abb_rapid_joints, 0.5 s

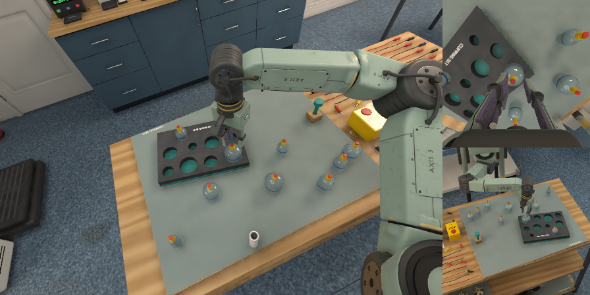R joints 33 111 -77 102 -66 97 -62, 659 177 121, 0 0 -100, -71 -71 0, 31. Torso joints 571. Base. Camera 296 251 624, 57 -5 -82, -25 -96 -11
MoveAbsJ [33.1,111.3,-77.1,102.1,-66.3,97.3,-62.1], vmax, fine, tool0;
g_MoveTo 30.6;
Set_torso [570.6];
Set_base [0.0,0.0,0.0];

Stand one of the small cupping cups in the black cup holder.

MoveAbsJ [49.8,110.6,-67.7,112.4,-62.0,101.3,-65.5], vmax, fine, tool0;
Set_base [-0.2,-0.3,0.0];
